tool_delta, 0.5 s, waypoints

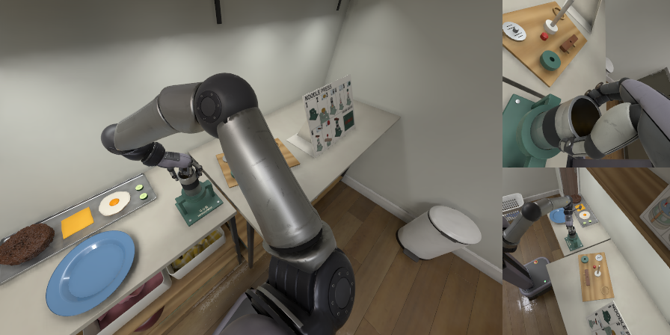R -205 410 346, 1 100 0, 96 -1 30, 49, tips 12 8 104, 20 69 105, 5 69 106, -8 36 47. Base. Head -49 47. Camera 586, 0 73 68, 100 0 0

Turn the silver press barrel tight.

R500499500500500519509t500494500i499505500m500505500r500500500 B500500500
